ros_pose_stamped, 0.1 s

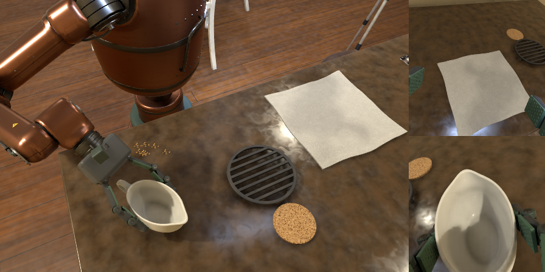R 316 -588 66, 78 -17 -60, -22 -98 0, 92. L 677 89 291, 20 -78 -60, -98 -21 -6, 138. Camera 525 -819 679, -22 58 -78, 94 34 -1
right_pose: {position: {x: 0.3163, y: -0.5876, z: 0.0661}, orientation: {x: 0.889, y: -0.097, z: 0.444, w: 0.047}}
right_gripper: {position: 0.0919}
left_pose: {position: {x: 0.6767, y: 0.0893, z: 0.2914}, orientation: {x: 0.688, y: -0.570, z: 0.366, w: 0.262}}
left_gripper: {position: 0.1380}

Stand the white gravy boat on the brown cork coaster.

right_pose: {position: {x: 0.3440, y: -0.5783, z: 0.1039}, orientation: {x: 0.889, y: -0.097, z: 0.445, w: 0.048}}
right_gripper: {position: 0.0801}
left_pose: {position: {x: 0.6766, y: 0.0898, z: 0.2915}, orientation: {x: 0.688, y: -0.570, z: 0.366, w: 0.262}}
